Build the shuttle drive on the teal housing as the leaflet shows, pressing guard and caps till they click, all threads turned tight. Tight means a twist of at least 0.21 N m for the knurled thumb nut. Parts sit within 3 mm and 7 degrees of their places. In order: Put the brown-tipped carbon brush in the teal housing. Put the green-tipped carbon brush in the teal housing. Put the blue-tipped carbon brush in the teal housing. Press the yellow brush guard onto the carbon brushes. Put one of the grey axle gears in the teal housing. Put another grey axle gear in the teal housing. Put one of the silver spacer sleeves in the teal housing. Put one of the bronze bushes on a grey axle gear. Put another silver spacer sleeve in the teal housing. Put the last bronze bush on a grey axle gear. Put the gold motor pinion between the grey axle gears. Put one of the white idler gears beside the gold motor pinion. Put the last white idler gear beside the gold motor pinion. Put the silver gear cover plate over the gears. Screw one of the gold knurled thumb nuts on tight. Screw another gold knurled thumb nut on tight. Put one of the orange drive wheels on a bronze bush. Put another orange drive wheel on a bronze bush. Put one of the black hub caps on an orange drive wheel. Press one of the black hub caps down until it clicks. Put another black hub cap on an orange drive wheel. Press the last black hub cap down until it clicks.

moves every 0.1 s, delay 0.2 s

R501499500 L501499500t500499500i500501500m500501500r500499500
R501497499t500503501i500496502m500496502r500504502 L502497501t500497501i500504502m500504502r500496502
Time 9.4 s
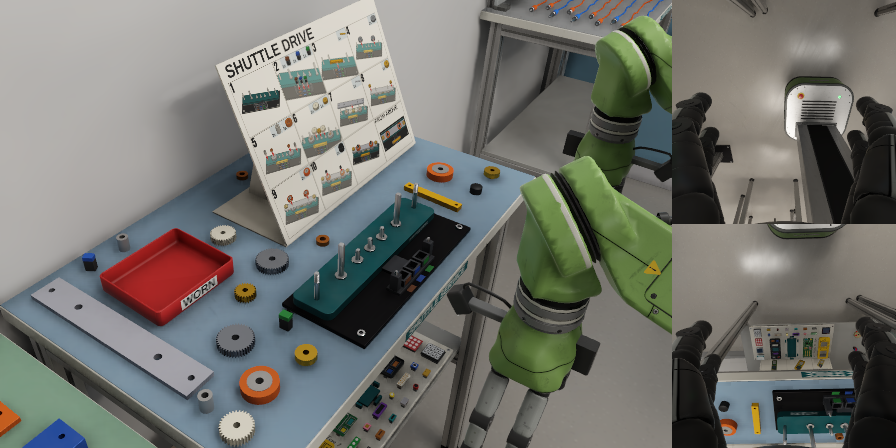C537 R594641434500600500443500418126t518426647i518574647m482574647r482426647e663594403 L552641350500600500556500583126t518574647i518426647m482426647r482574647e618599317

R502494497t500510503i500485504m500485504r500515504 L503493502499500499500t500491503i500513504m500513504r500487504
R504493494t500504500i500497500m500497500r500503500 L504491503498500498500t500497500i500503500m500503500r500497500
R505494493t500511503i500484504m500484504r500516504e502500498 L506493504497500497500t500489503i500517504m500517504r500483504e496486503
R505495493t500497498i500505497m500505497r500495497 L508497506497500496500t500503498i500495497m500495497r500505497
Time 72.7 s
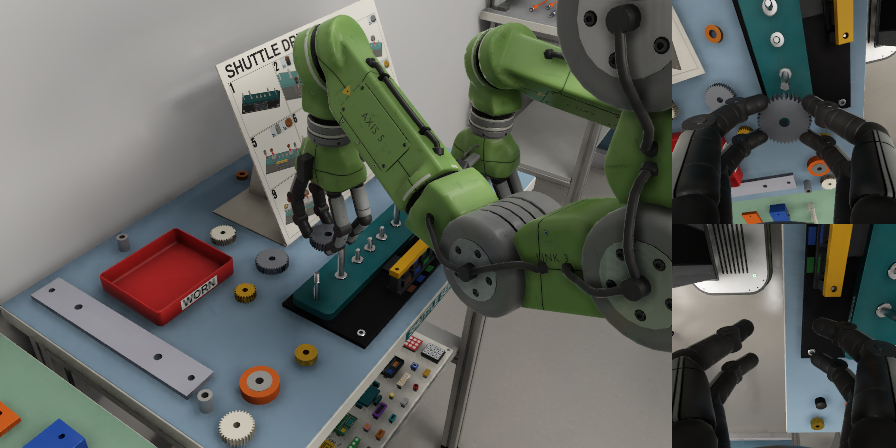C537 R557647446501600501417500556053t518465647i518534647m482535647r482466647e629591420 L504639425499600500566501425029t519523646i518478646m482477646r482524646e545598363

L501505500
L500501499
hold
hold
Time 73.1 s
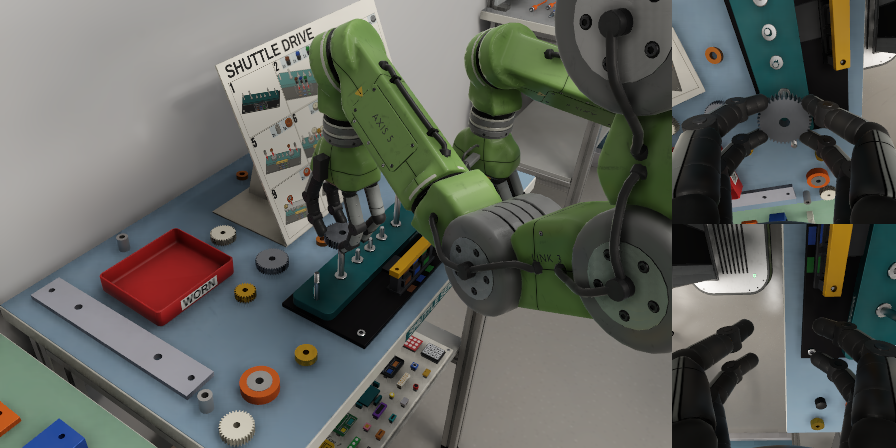C537 R557647446501600501417500556053t518465647i518534647m482535647r482466647e629591420 L507642428500600500566500425029t519523646i518478646m482477646r482524646e545599364

L501501499
L502503499499500501500i501518493m501520493r501480492
L501505499
L501507499
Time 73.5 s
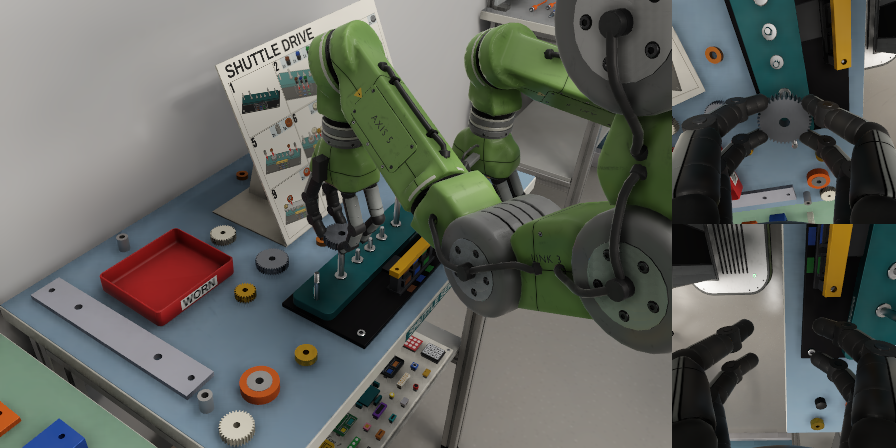C537 R557647446501600501417500556053t518465647i518534647m482535647r482466647e629591420 L507642428500600500566500425029t519523646i518478646m482477646r482524646e545599364

L500512499i501518494m501520493r501480493
L501517499
L501519499
L501518499
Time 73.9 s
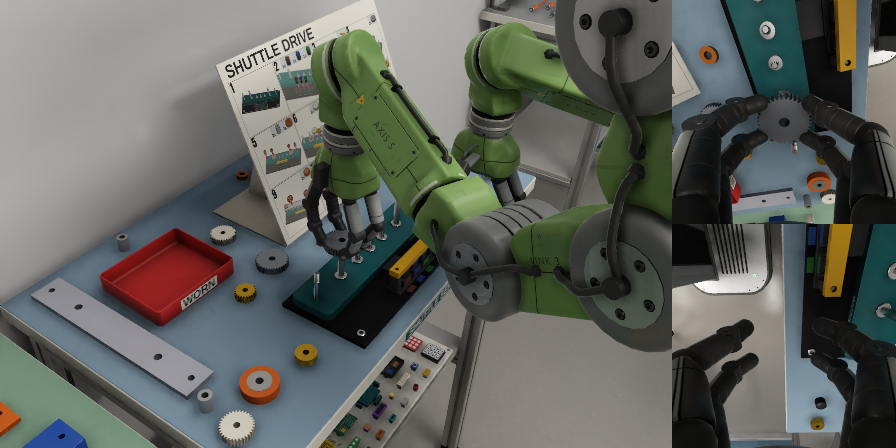C537 R557647446500600501417500556053t518465647i518534647m482535647r482466647e629591420 L507646428499600499566500425029t519523646i518478646m482477646r482523646e546601364

L500518499i501519494m501520494r501480493
L500518499i501519494m501520494r501480493
L501513499i501519493m501520493r501480493
L501507499i501519493m501520493r501480493
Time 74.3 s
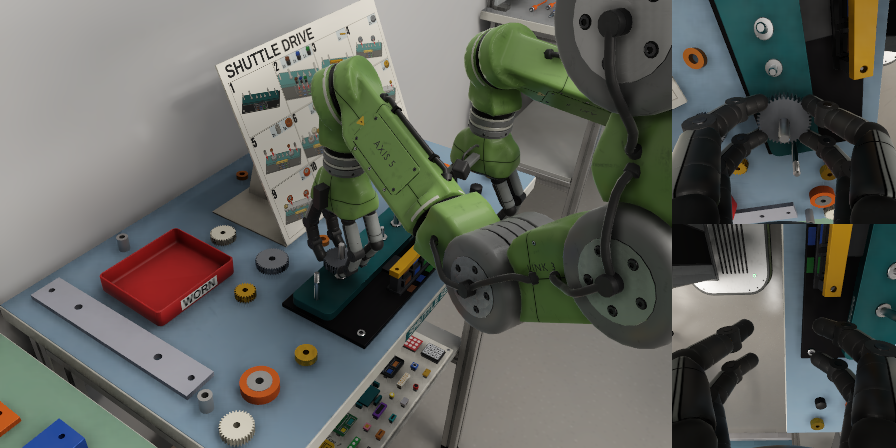C537 R557647446500600501417500556053t518465647i518534647m482535647r482466647e629591420 L507654428499600499566500425029t519523646i518478646m482477646r482523646e546604363

Li501519493m501520493r501480493
Li501519493m501520493r501480493
Li501519493m501520493r501480493
Lt499487495i501519493m501520493r501480493
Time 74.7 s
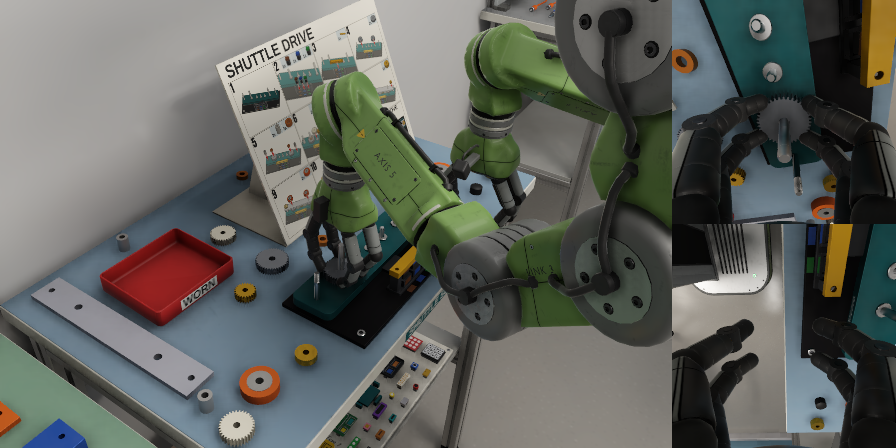C537 R557647446501600501417500556053t518465647i518534647m482535647r482466647e629591420 L507658428499600499566500425029t519523646i518478646m482477647r482523646e546605362

Lt499490497i501514495m501515495r501485495
L501500499t500497499i500505499m500505499r500495499
Lt500501500i500499500m500499500r500501500
L501501499t500501500i500499500m500499500r500501500
Lt500502500i500499500m500499500r500501500
Lt500502500i500498500m500498500r500502500
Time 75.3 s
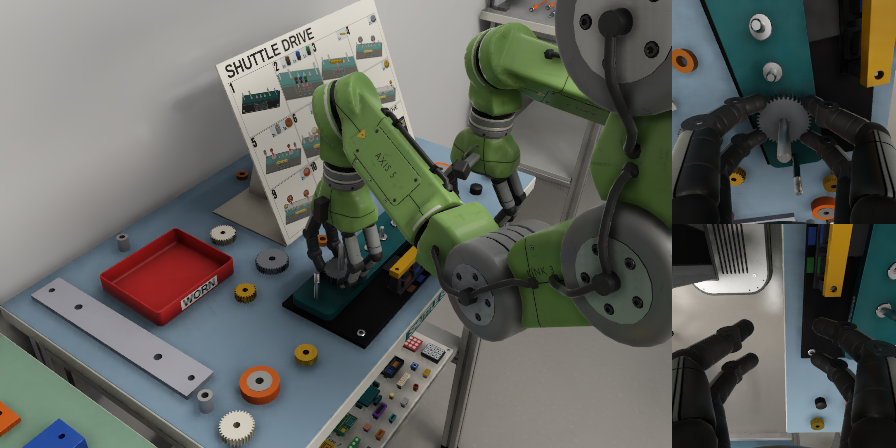C537 R557647446500600501417500556053t518465647i518534647m482535647r482466647e629591420 L507658427499600499566500425032t519524646i518476647m482476647r482524646e546605362

L500499499t500506500i500494500m500494500r500506500
L500493499t500506500i500492499m500492499r500508500
R500498499 L499486498m500495499r500505500
R497493499 L494479490500501500500i500497500m500498500
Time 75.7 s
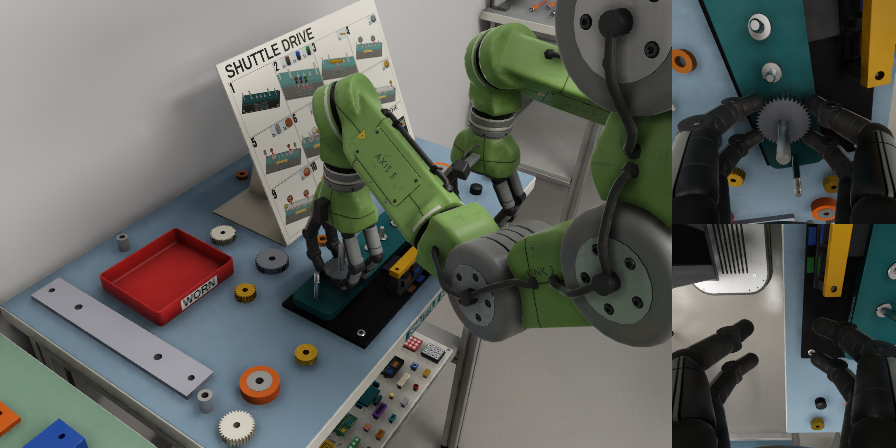C537 R557647446500600501417500556053t518465647i518534647m482535647r482466647e629591420 L507658427499600499566500425038t519527646i518473647m482472647r482527647e546605362

R490487498 L487476480500503500500t499498500i500503500m500503500r500497500
R472485497 L476479468500504500500t499497499i500505499m500505499r500495499
R454487495 L467484457500506500500t500499500i500501500m500502500r500498500
R439492494 L462491451500506499500t500496500i500504500m500504500r500496500
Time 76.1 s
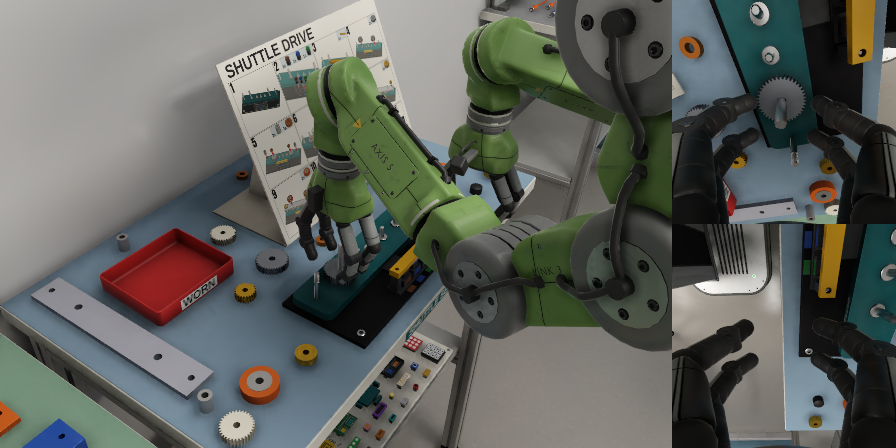C537 R556644446500600501417500556053t518465647i518534647m482535647r482466647e628590421 L505651424499600499565500424047t519531646i518468646m482468647r482532647e546603361

R433497494 L460495450499506500500t500497500i500504500m500505500r500495500
R430502494 L460498450499506500500t500499500i500501500m500501500r500499500
R431505494 L461499450499507500500t500496500i500504500m500504500r500496500
R431507494 L462501450500507500500t500498500i500504500m500504499r500496499
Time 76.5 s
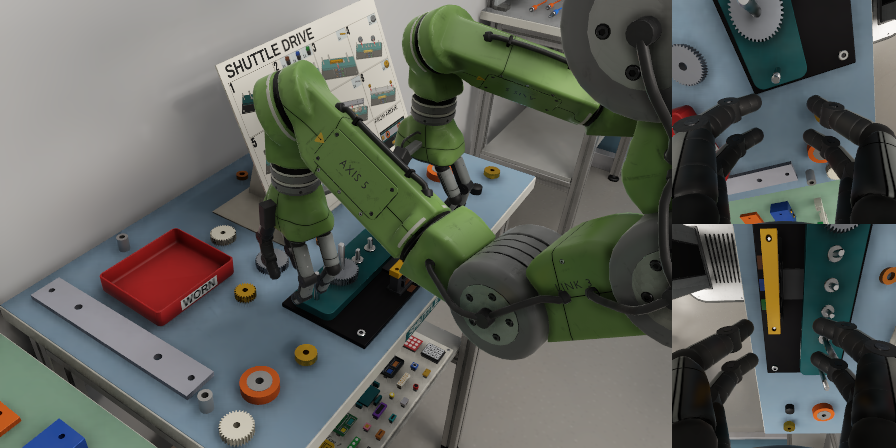C537 R533641444501600501417501556053t518465647i518534647m482535647r482465647e607589427 L491646405499600500558501419038t518527646i518473646m482473646r482527646e546603355

R432508494 L463502450500507501500t500493498i500512497m500512497r500488497
R435511494 L465506453499506501500t500498501i500502501m500501501r500499501
R440514495 L468509458499505501500t500496499i500504499m500504499r500496499
R451518497 L474512467499504501500t500501502i500496502m500496502r500504502
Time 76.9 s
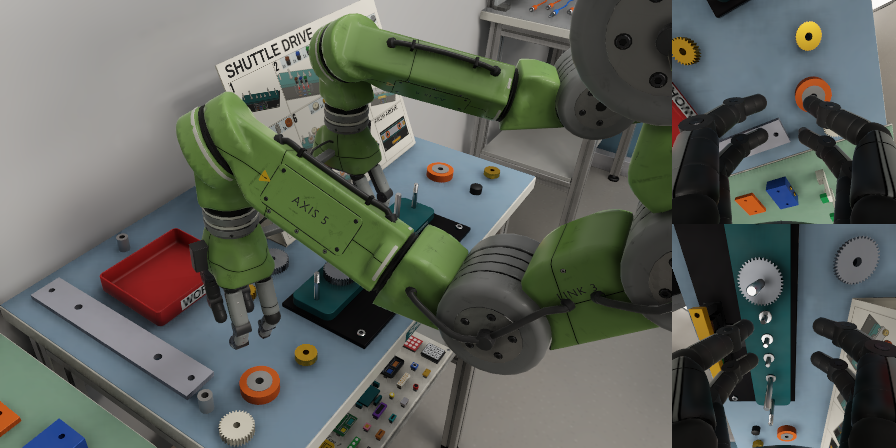C537 R505644441502600501417501556053t518465647i518534647m482535647r482465647e580587431 L475647385500600501550501413029t518523646i518478645m482479645r482521645e542604352

R463519498 L482514476499503501500t500501501r500503501
R480517499 L491513486t500502501
R492513500 L497510494
R500508501 L501505499
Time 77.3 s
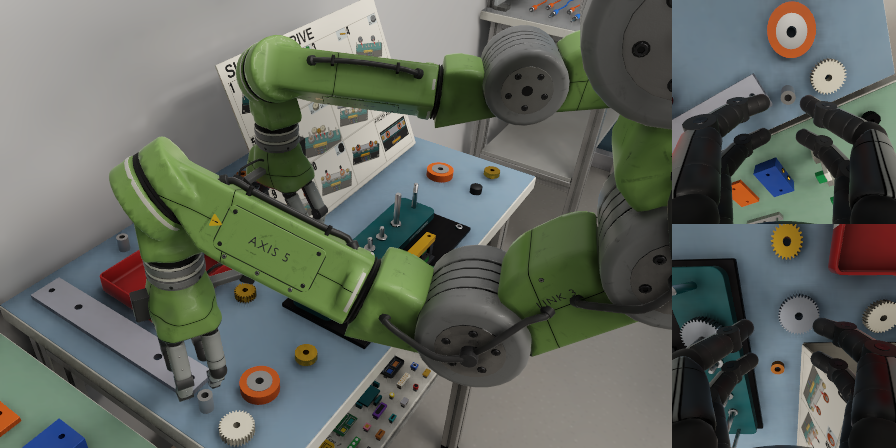C537 R484651439502600501417501556053t518465647i518534647m482535647r482465647e560583431 L464652371500600501545501411028t518522647i518478646m482479646r482521646e537606350

hold
hold
R501500500500500501500 L501499500500501500500
hold
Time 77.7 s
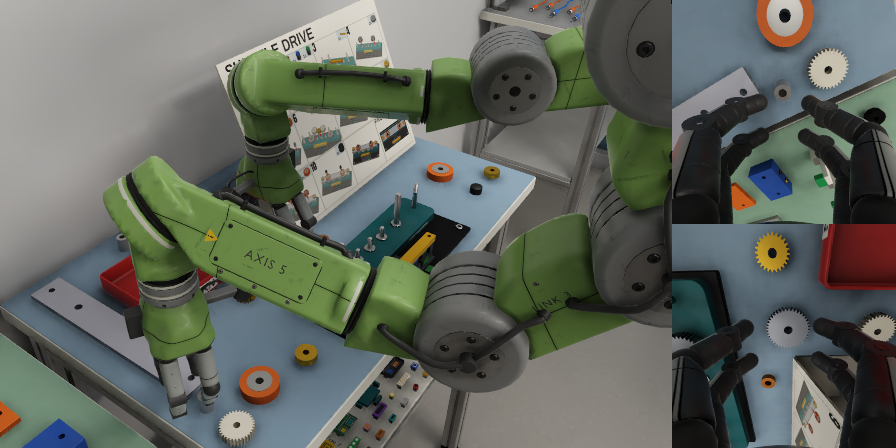C537 R481655439501600501417500556053t518465647i518534647m482535647r482465647e557584431 L463654369499600500544500410030t518523647i518477647m482477647r482522647e537607350

hold
hold
hold
L502499501
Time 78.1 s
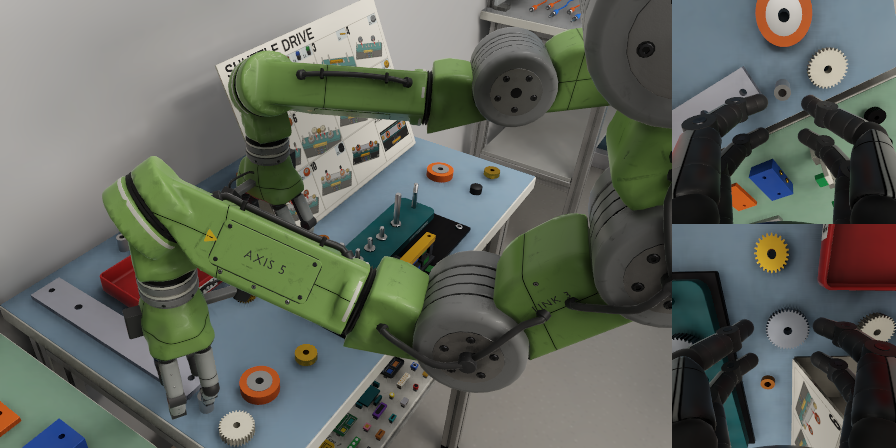C537 R481655439500600501417500556053t518465647i518534647m482535647r482465647e558584431 L463654369500600500544500410030t518523647i518477647m482477647r482522647e536607350

R502499501 L502499501
R502499501 L502499501
hold
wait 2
R500504502
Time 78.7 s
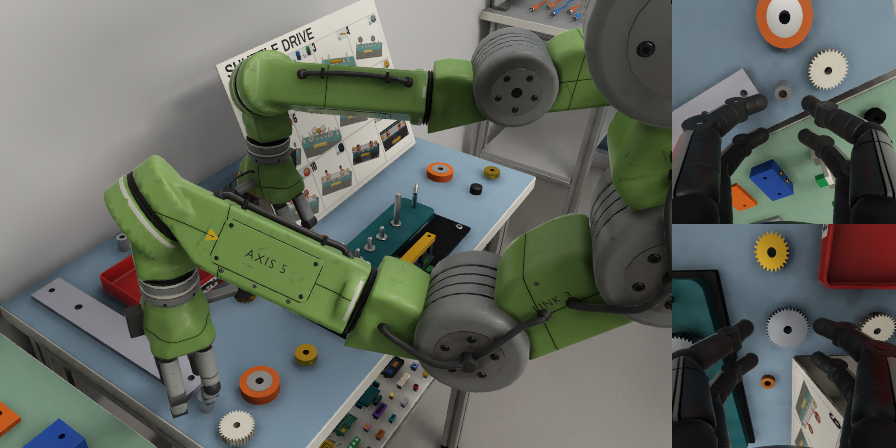C537 R481655439500600501417499556053t518465647i518534647m482535647r482465647e558584431 L463654369500600500544500410030t518523647i518477647m482477647r482522647e537607350

R499509503
R499516503
R500520501
R501517500
R502511500
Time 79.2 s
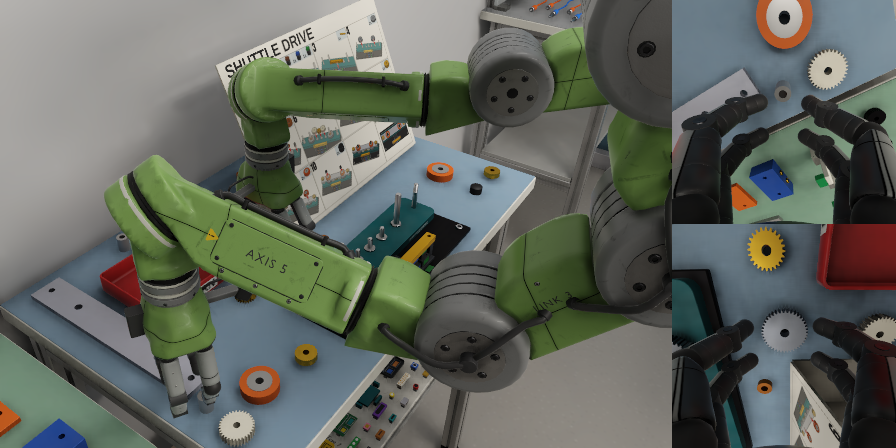C537 R481659440500600501417500556053t518465647i518534647m482535647r482465647e557585432 L463654369500600500544500410030t518523647i518477647m482477647r482522647e537607350

hold
hold
Ri500501500
R501500500t500503500i500497500m500497500r500503500
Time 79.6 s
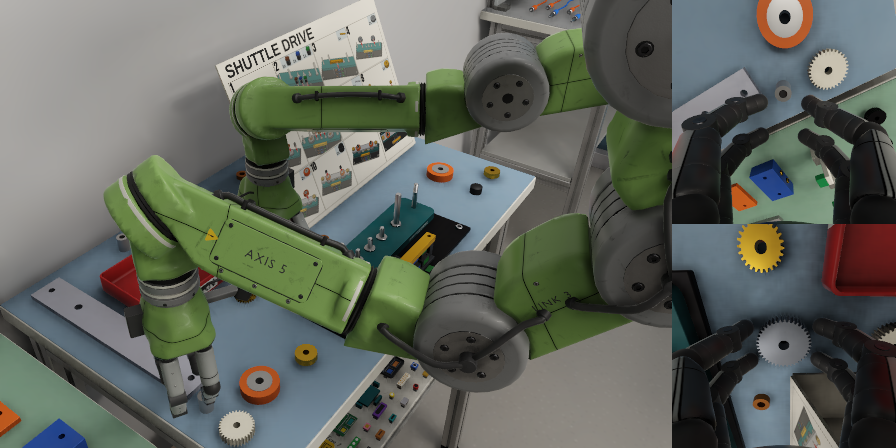C537 R481664440500600501417500556053t518465647i518534646m482535647r482465647e556586432 L463654369500600500544500410030t518523647i518477647m482477647r482522647e537607350

Rt500505500i500495500m500495500r500505500
Rt500505500m500495500
Rt500505500i500495500m500495500r500505500
Rt500505500i500495500m500494500r500505500
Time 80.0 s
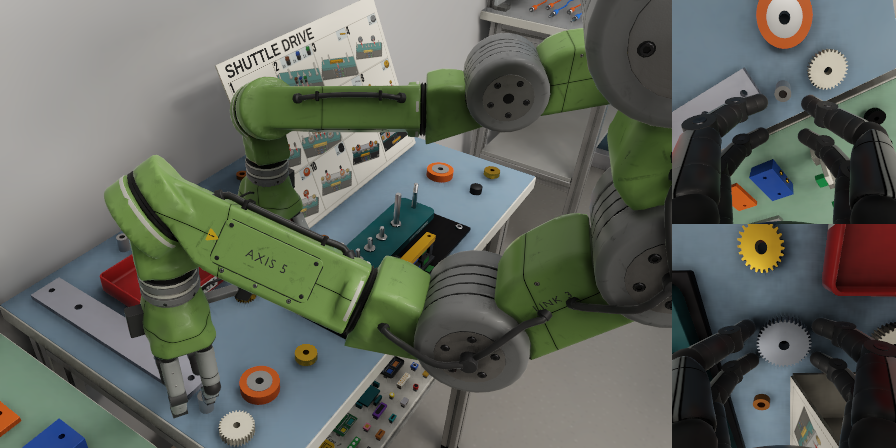C537 R481664440500600501417499556049t518468647i518533647m482533647r482467647e556586432 L463654369500600500544500410030t518523647i518477647m482477647r482522647e537607350

Rt500505500i500495500r500505500
Rt500505500i500495500m500494500r500505500
Rt500505500i500495500m500494500r500505500
Rt500499500i500495500m500494500r500505500
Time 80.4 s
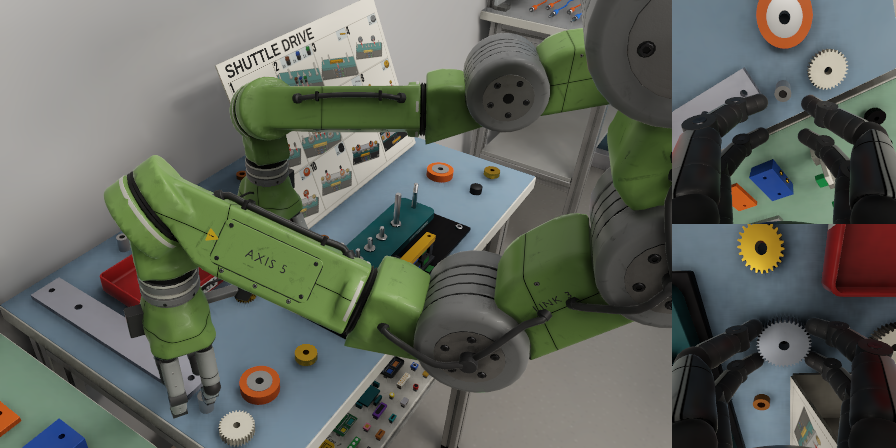C537 R481664440500600501417499556037t518474647i518527647m482528647r482472647e556586432 L463654369500600500544500410030t518523647i518477647m482477647r482522647e537607350

Rt500499500i500500499m500499500r500505500
Rt500505499i500496499m500495499r500504499
Rt500511497i500488496m500488496r500512496
Rt500515495i500480494m500479493r500519493
Rt500515495i500478493m500477492r500520493
Ri500479493m500478492
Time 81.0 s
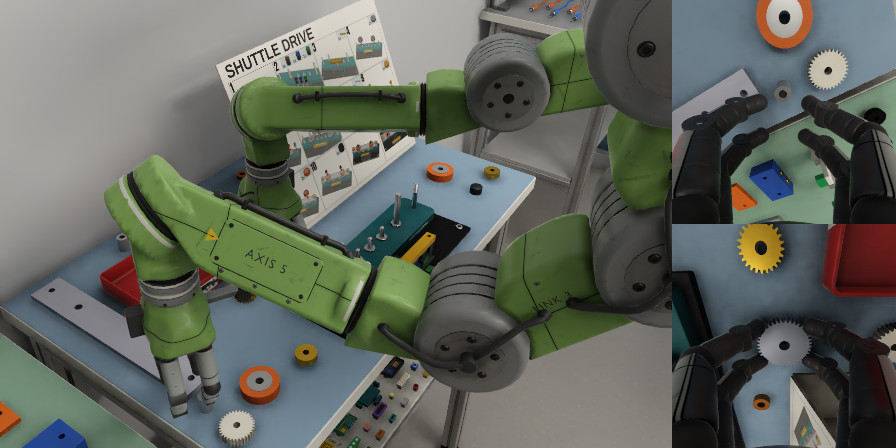C537 R481664440500600501417499556031t519477647i518524646m482524647r482477646e556586432 L463654369500600500544500410030t518523647i518477647m482477647r482522647e537607350

Ri500480493
Rm500480493
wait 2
R502492501
R502483501
R504467501
R509454502
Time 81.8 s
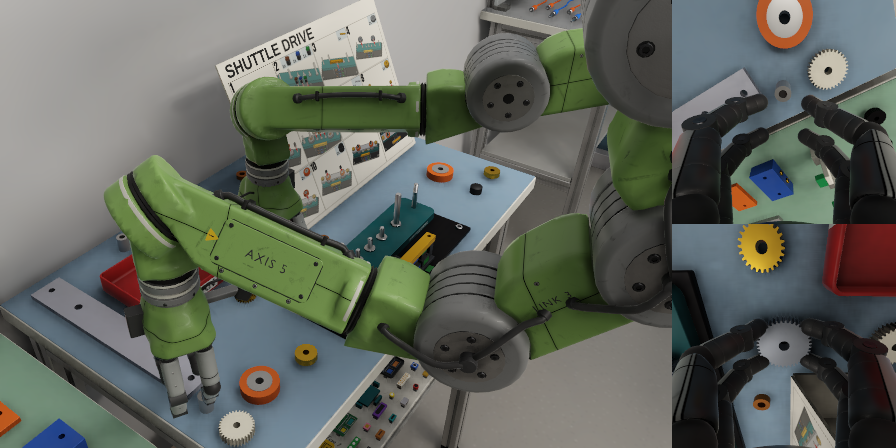C537 R481664440500600501417500556030t519477646i518523646m482523646r482477646e556586432 L463654369500600500544500410030t518523647i518477647m482477647r482522647e537607350

R520447507
R532449512
R546460517
R555473521
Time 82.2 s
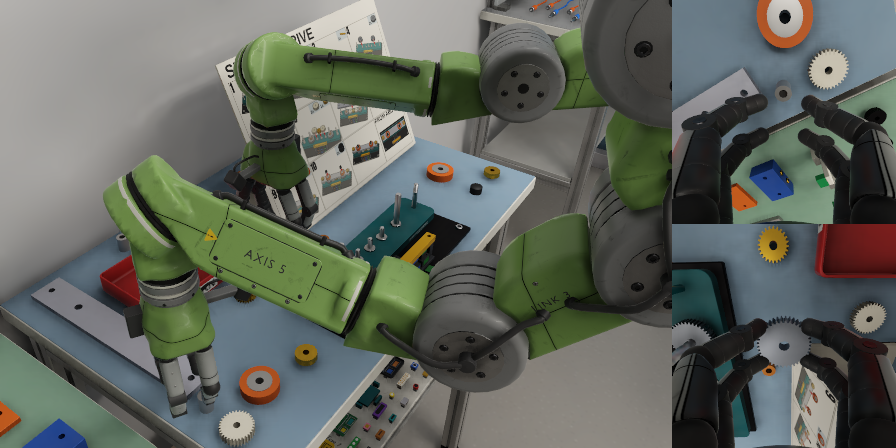C537 R484647441499600501417499556030t519478646i518523646m482523646r482477646e562583432 L463654369500600500544500410030t518523647i518477647m482477647r482522647e537607350

R561487523e547506502
R561496523e547512500
R560502522e545517498 Le499500500
R555506521e540517496 Le499498500
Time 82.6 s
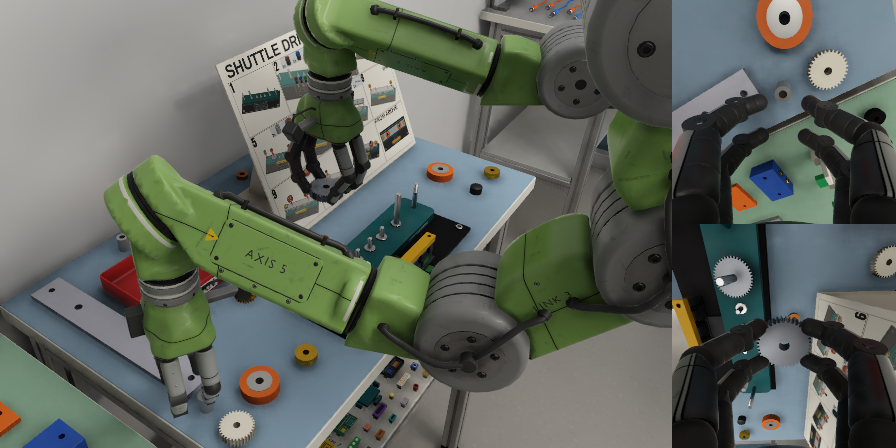C537 R504635449499600501417498556030t519478646i518523646m482523646r482477646e580583433 L463654369500600500544500410030t518523647i518477647m482477647r482522647e537607350

R545509518e532513495 Le500497500
R535513513
R520513507
R509511503
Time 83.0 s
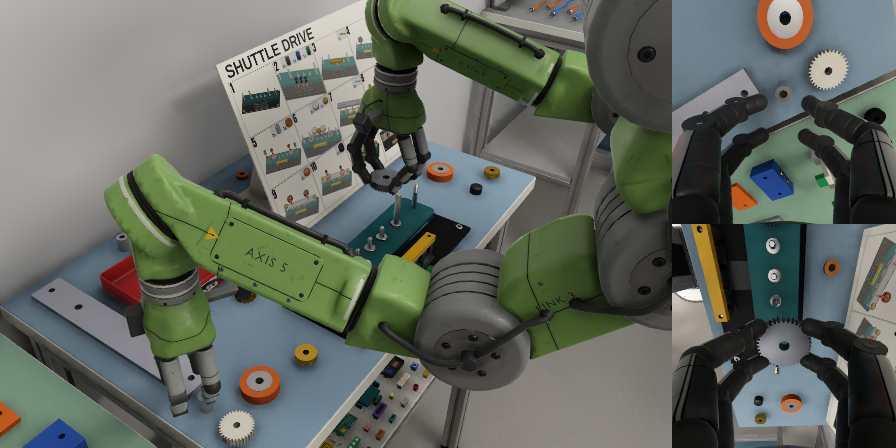C537 R526637458499600501417499556030t519478646i518523646m482523646r482477646e598589432 L463654369500600500544500410030t518523647i518477647m482477647r482522647e536606350

R502506500
R501502500
hold
hold
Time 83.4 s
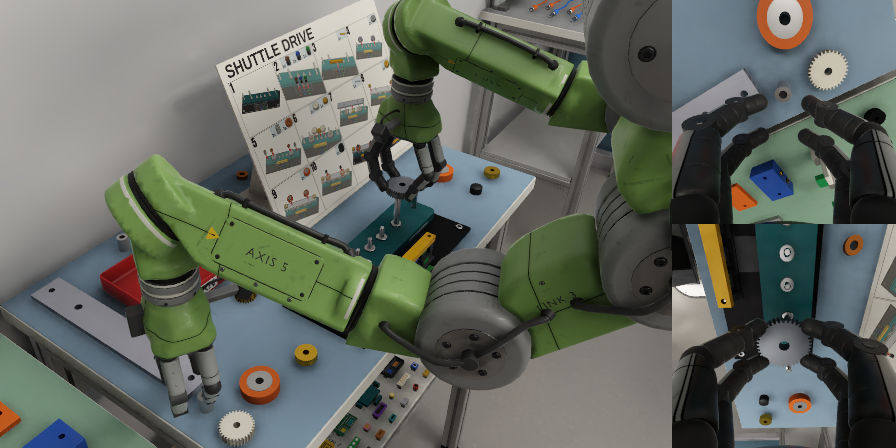C537 R531642460500600501417499556030t519478646i518523646m482523646r482477646e601592431 L463654369500600500544500410030t518523647i518477647m482477647r482522647e537606350

R500499501501500500500
R498500502502500499500
R498501502
R499502500
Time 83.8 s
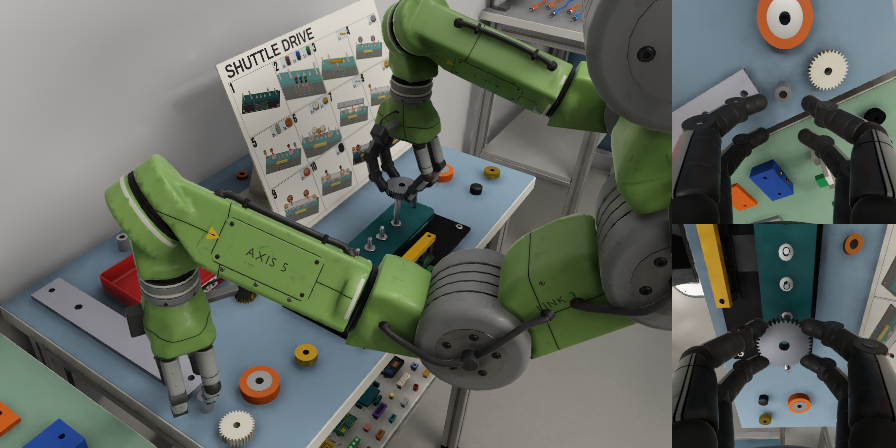C537 R530642460500600502417499556030t519478646i518523646m482523646r482477646e601592431 L463654369500600500544500410030t518523647i518477647m482477647r482522647e537606350

R501504500
R501507500
R501511500500500501500
R502516500
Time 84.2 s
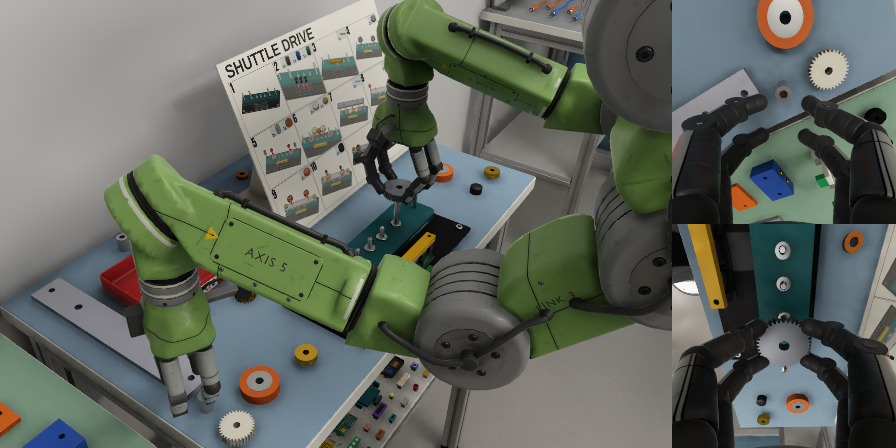C537 R530644461501600503417500556030t519478646i518523646m482523646r482477646e600592431 L463654369500600500544500410030t518523647i518477647m482477647r482522647e537606350

R501519500
R501520500
R502519500
R502517500
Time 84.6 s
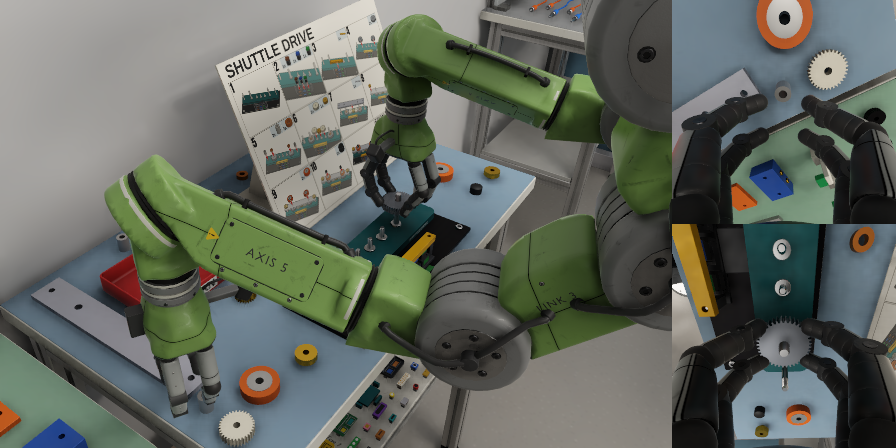C537 R530651461501600502417499556030t519478646i518523646m482523646r482477646e601595431 L463654369500600500544500410030t518523647i518477647m482477647r482522647e537606350

R501513500
R501508500t499514495i501480493m501480493r501519494
hold
Ri501480493m501480493r501519494
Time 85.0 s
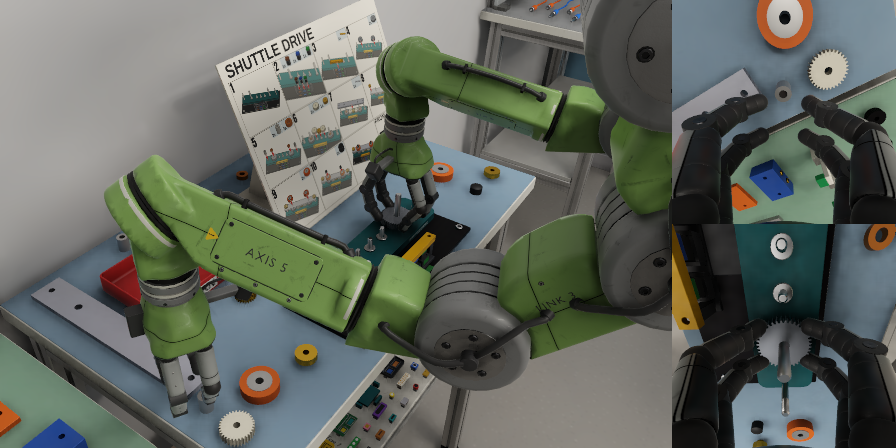C537 R530657461501600502417499556030t519477646i518523646m482523646r482477646e601597431 L463654369500600500544500410030t518523647i518477647m482477647r482522647e537606350

Ri501480493m501480493r501519494
Ri501480493m501480493r501519494
Ri501480493m501480493r501519494
Ri501480493m501480493r501519494
Ri501480492m501480493r501519493
Ri501480492m501480493r501519493
Ri501480493m501480493r501519494
Ri501480493m501480493r501519493
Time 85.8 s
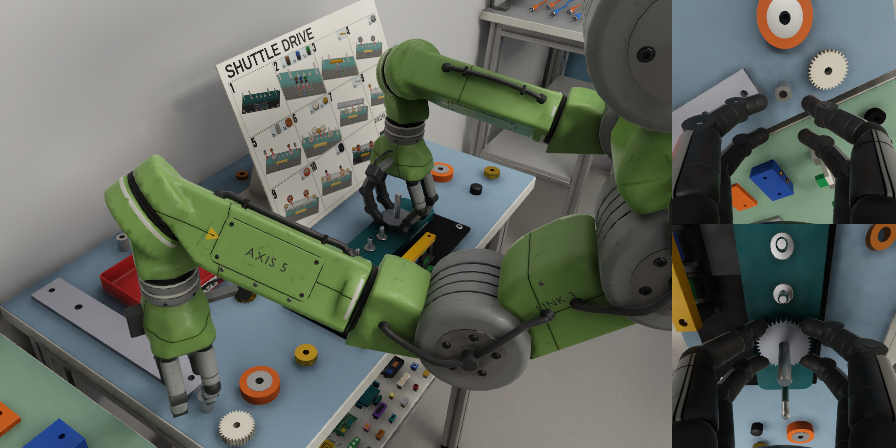C537 R530658461501600503417499556030t519477646i518523646m482523646r482477646e601598431 L463654369500600500544500410030t518523647i518477647m482477647r482522647e537606350

Ri501480493m501480493r501519493
Ri501480493m501480493r501519493
R501500500t500507498i501490497m501490497r501510497 L501503500
Rt500501500i500499500m500499500r500501500 L501511501
R501501500t500499500i500501500m500501500r500499500 L500517501
Rt500499500i500501500m500501500r500499500 L501517500
Rt500498500i500502500m500502500r500498500 L500511500t500495500i500505500m500505500r500495500
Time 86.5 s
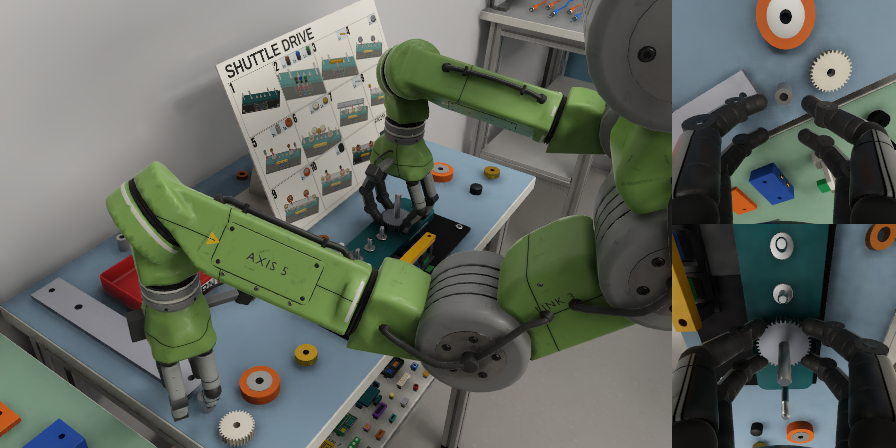C537 R530658461500600503417499556032t519476647i518524646m482524647r482476647e601598431 L463657369500600500544500410030t518523647i518477647m482477647r482522647e537607350

Rt500498500i500502500m500502500r500498500 L501505500
R501496500t500493500i500508500m500508500r500492500 Lt500495500i500506500m500506500r500495500
R501488500i500506500m500506500r500494500 Lt500495500i500506500m500506500r500495500
R504477498 Lt500495500i500505500m500506500r500495500
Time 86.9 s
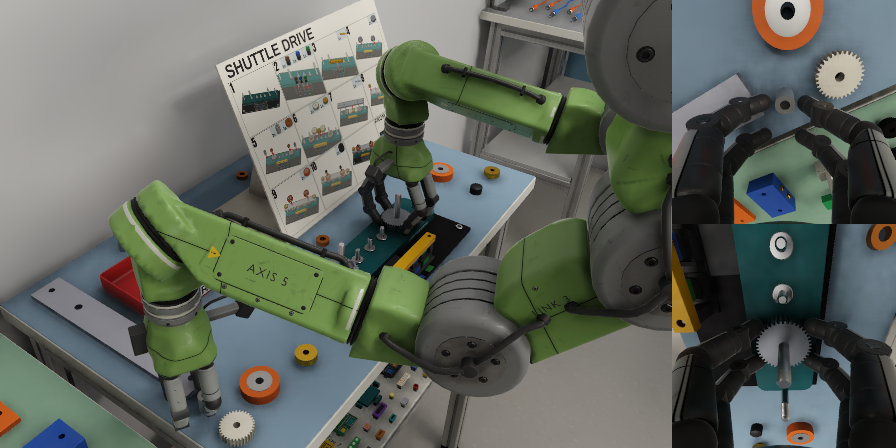C537 R530658461501600503417499556037t519473647i518527646m482526647r482474647e601598431 L463662370500600500544500410021t518519647i518481647m482481647r482519647e537608350

R509465495t499499500 Lt500495500i500506500m500506500r500495500
R519463491499500500500 Lt500500499i500501500m500506500r500495500
R532471486 Lm500506500r500495500
R538486484e533496486 Lm500506500r500495500e500499500
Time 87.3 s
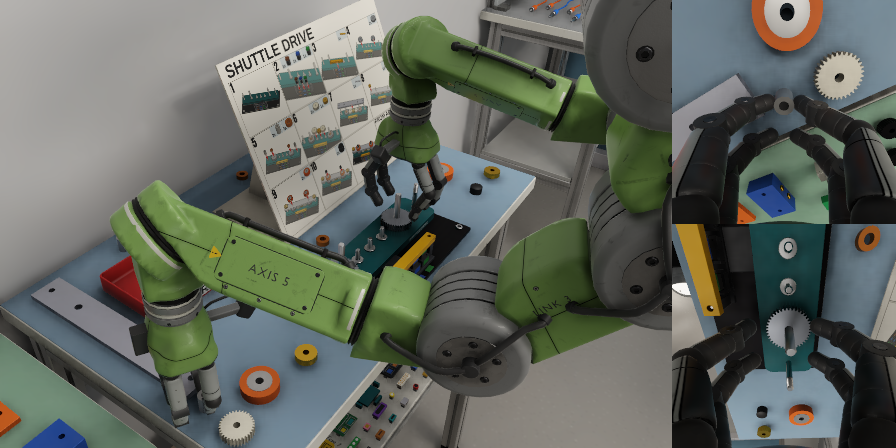C537 R532647460500600503417498556048t519468647i518532646m482532647r482468647e602595430 L463662370500600500544500410014t518515647i518485648m482488647r482513647e537608350

R535501485 Li500501499m500505500r500495500
R525511489 Lt500501500r500495500
R513514495499500499500 Lt500497499i500507497m500505497r500495497
R504510499 Lt500493498i500512496m500510495r500491495
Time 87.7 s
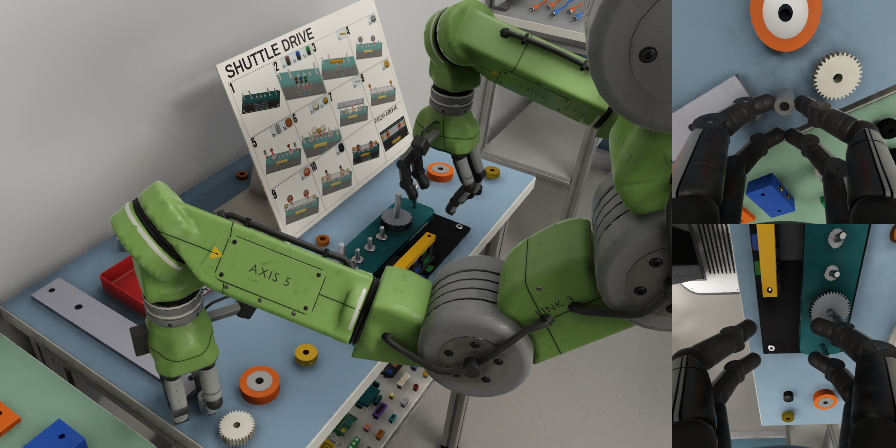C537 R545643454500600502417499556048t518468647i518532646m482532647r482468647e615592425 L463661369500600500544500410016t518516646i518484647m482494647r482508647e537608350

R501504500499500500500 Lt500490496i500515494m500513492r500488493
R501501499 Lm500512494
Li500513495m500512494
Lt500491497
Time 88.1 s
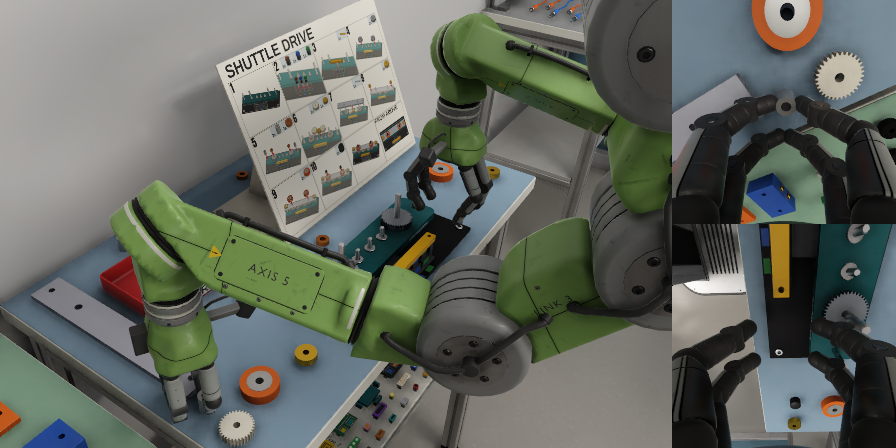C537 R547647454500600501417500556048t518468647i518532646m482532647r482468647e618593424 L463662370500600500544500410012t518515646i518487646m482495646r482506646e537608350

hold
hold
hold
hold
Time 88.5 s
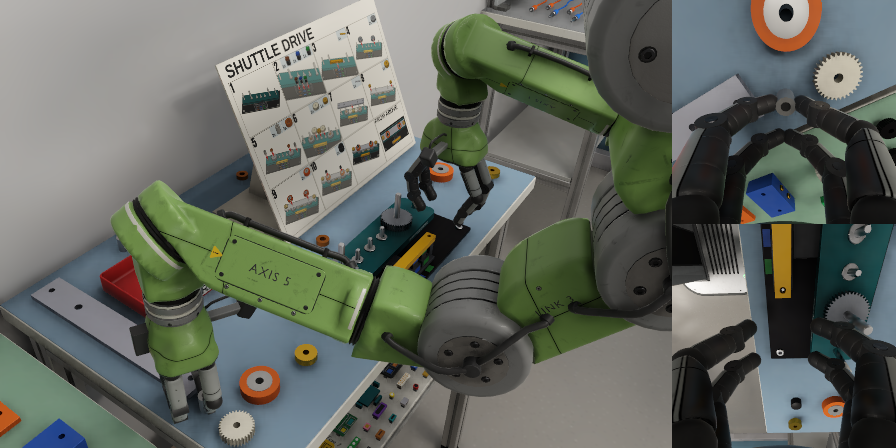C537 R547647453500600501417500556048t518468647i518532646m482532647r482468647e618593424 L463661369500600500544500410012t518515646i518487646m482495646r482506646e537608350

hold
L500500499
hold
hold
